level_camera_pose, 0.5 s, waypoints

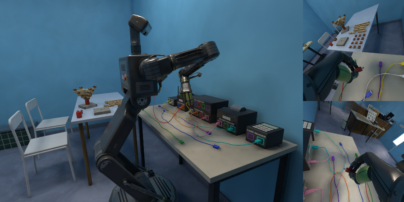R 244 277 1027, 16 98 -9, -26 -5 -96, 6, tips 15 37 123, 23 58 125, 6 58 125, -10 43 56, -22 42 50. L 42 259 1430, 5 98 17, 90 3 -44, 6, tips 15 -35 124, 25 -57 126, 7 -55 125, -10 -43 56, -22 -42 51. Base. Camera 444, -1 24 97, 100 5 0
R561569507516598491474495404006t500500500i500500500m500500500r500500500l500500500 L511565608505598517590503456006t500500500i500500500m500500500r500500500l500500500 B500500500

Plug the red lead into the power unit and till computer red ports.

R565592524517598495508494400000t503523490i498487495m500490495 L518565609509598517574505433000t502481493i497511496m499509496r499500500
